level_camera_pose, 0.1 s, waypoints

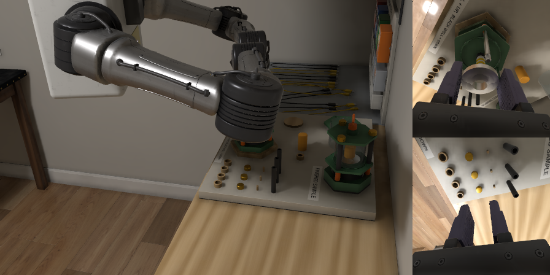R 77 534 1026, 0 100 0, 94 0 -34, 26. L 101 561 1208, 0 100 0, 97 0 23, 53. Base. Camera 728, -3 48 88, 100 6 0
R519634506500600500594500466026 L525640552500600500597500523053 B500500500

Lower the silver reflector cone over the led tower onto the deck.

R519634507500600500593500464026 L525641552501600500597500523048
